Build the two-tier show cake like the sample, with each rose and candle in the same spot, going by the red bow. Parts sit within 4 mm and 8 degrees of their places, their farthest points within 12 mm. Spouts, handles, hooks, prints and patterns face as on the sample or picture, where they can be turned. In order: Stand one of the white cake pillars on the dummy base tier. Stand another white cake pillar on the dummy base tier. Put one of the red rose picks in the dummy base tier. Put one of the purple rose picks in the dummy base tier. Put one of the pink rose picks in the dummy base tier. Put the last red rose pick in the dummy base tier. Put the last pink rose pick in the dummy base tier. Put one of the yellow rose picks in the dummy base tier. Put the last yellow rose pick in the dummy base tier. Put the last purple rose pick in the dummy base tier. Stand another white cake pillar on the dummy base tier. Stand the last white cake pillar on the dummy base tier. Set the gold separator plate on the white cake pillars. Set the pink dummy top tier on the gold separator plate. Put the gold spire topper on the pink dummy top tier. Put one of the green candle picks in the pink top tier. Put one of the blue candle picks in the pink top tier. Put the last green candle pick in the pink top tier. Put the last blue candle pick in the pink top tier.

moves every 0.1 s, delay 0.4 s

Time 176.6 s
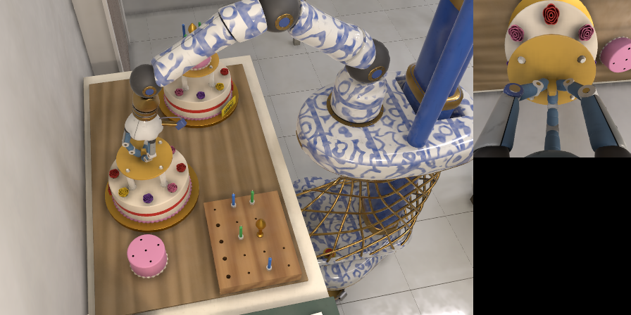C552 R439757449483598497462490408009t500485646i510508647m492506645e521662475

Rt500486501i512505500m488506502
R501501500t500478501i519508500m484508502
R501500500t500472500i524511499m482510501
R501493500t500468499i526513498m482510500
R500483499500499500500t500468497i522512498m483510500
R501472488500497500500t500482499i513508500m483509500
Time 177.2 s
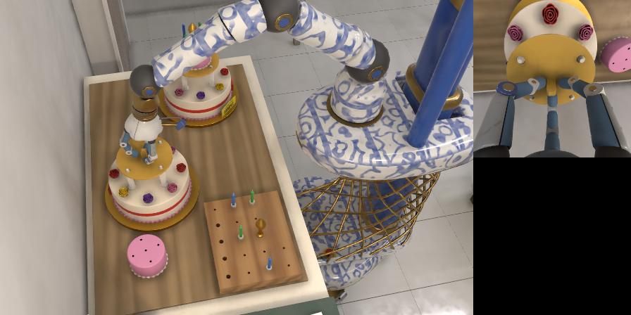C552 R439757449483598497462490408028t500477645i519513646m482511646e521662475

R502468473500494500500t500492502i509506502m484509500
R503480456501491499500t500501503m488507500
R503497445501489499500
R503509440500488500500
R504514440500487500500t500501500
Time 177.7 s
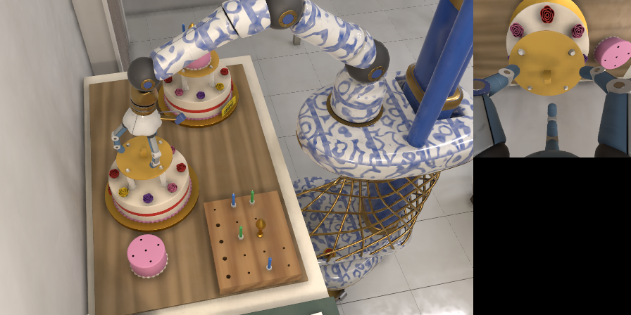C552 R439750447483598496463490407096t500437644i549528645m458524647e523660474

R503520443500487500500
R503527446500487500500
R503536453499488500500
R502544462499489500500
R500545475500492500500
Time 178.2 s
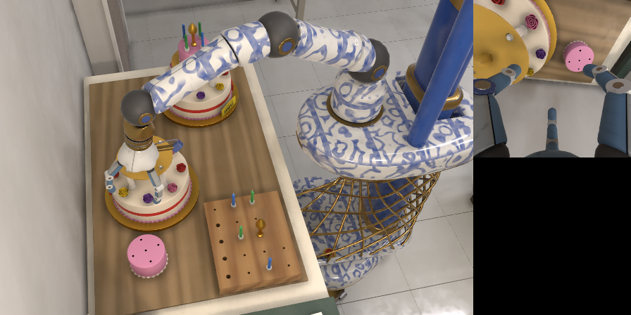C552 R442749415485599494485492401108t500438647i554531647m447531647e520669462

R500541487500495501500
R500530495
R500520499
R499512500499500500500
R500508500
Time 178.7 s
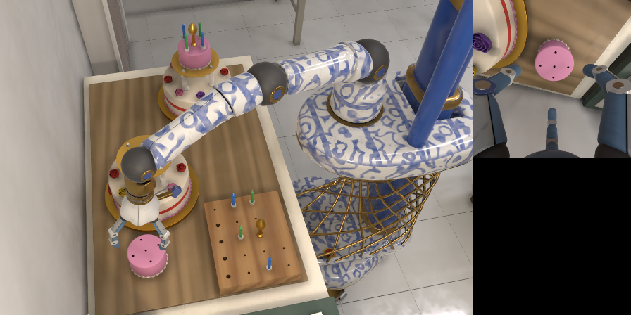C552 R444768396487599492504493400108t500438647i554531647m447531647e515693450

hold
hold
hold
hold
hold
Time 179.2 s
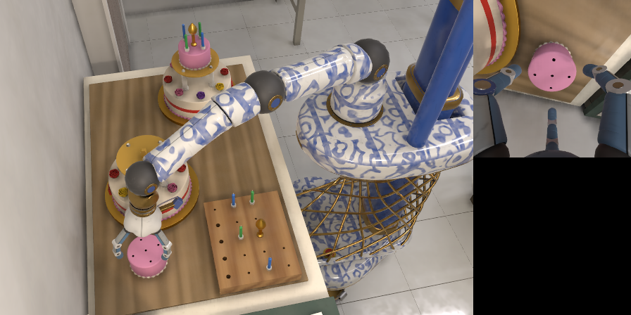C552 R444779394487599491506492400108t500438647i554531647m447531647e515698449

R500507500
R500516501
R500524501
R501529501
R500524500
R500517500
R500508500
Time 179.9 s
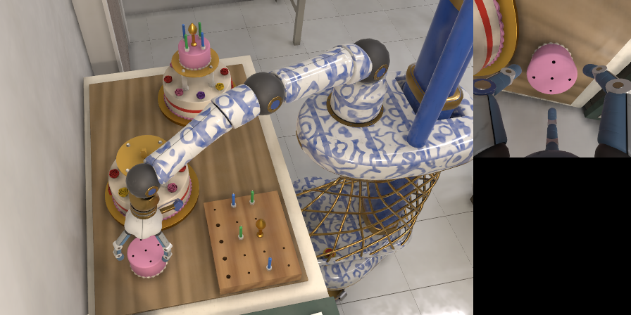C552 R444782394487599491506492400108t500438647i554531647m447531647e514700449

hold
hold
hold
hold
Rt500505500i496498500m503498500
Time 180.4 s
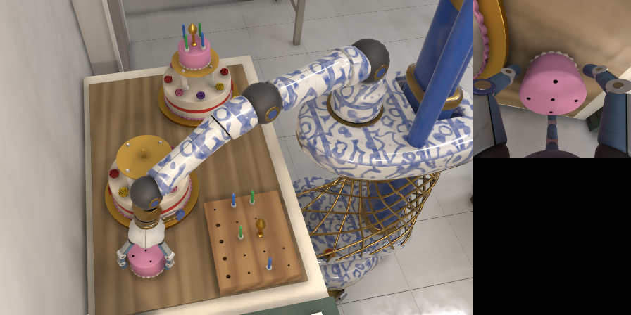C552 R444793394487599491506492400108t500438647i554531647m447531647e513707448

hold
Rm503498500
Rt500502500i496498500m504498500
Ri496498500m504498500
Rt500502500i496498500m504498500
Rt500503500i496498500m504498500
Rt500503500i501500500m504498500
Rt500499500i499499500m501499500
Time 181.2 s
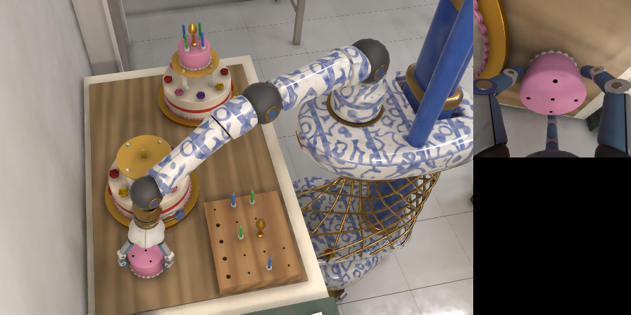C552 R444793394487599491506492400099t500443646i550529647m450529647e513706448

Rt500504500i493496499m506496499
Rt500509500i486492499m512493499
Rt500512500i484491499m515491499
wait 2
R500491500
R500479500m515492498
R501463500
R501451501500499500500
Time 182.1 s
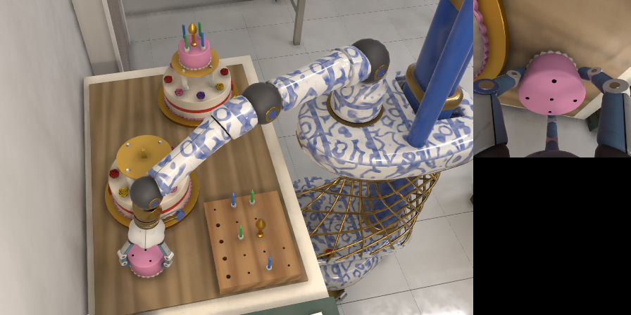C552 R444793394487599491506492400091t500446647i546527647m454526647e513707448

R500444505500498500500
R500442511500496500500
R500444520500493500500
R499448530500490500500
R498458541500489500500e505461526
